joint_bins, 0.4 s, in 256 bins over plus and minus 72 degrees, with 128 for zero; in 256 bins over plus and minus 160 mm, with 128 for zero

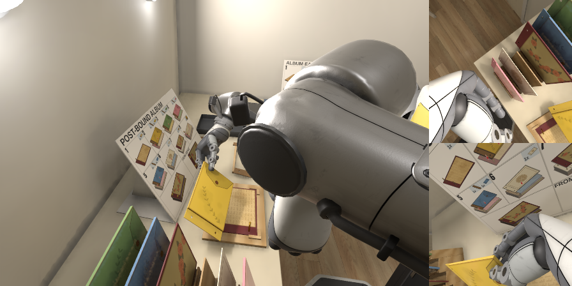R joints 46 45 -32 91 -92 66 -92, 629 -58 954, -20 93 -31, 69 -9 -72, 2, tips 17 39 135, 26 57 135, 7 56 135, -11 47 60. L joints 103 92 -87 110 -58 85 -50, 477 251 1125, 2 -76 -65, 2 -65 76, 10, tips 15 -31 134, 17 -69 135, 7 -47 80, -11 -43 71. Torso joints 648. Base. Camera 538 547 1411, 11 -85 -52, -99 -14 4

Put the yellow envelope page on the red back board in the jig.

130 129 126 114 144 145 130 0 128 128 128 128 129 128 128 128 128 128 128 128 128 128 128 128 128 128 128 26 128 128 128 128 128 128 128 128 128 128 128 128 128 128 128 128
